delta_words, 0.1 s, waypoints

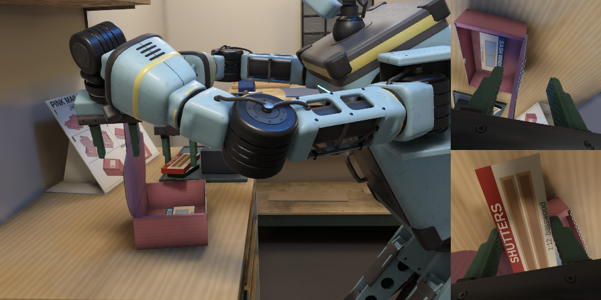R -127 340 1206, 1 100 0, 97 -1 -22, 56. L -210 227 904, -1 93 37, -100 0 -4, 54. Base. Camera 457, -1 25 97, 100 4 0

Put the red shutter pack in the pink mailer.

R right 4 down 4 near 88 ccw 10 close 6 L right 0 tipaway 0 B501499500
